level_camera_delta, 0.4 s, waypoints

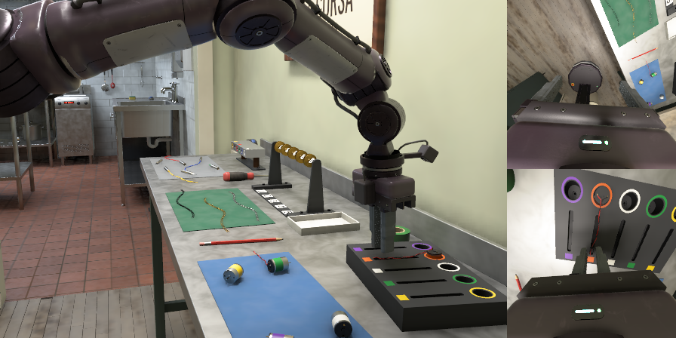R 218 289 797, 6 100 3, 37 0 -93, 16. L -312 -42 1061, 0 100 0, 94 0 -34, 110. Camera 353, 0 20 98, 100 0 0

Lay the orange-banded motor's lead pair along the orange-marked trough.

R472440496500500500534 L500500500500500500500
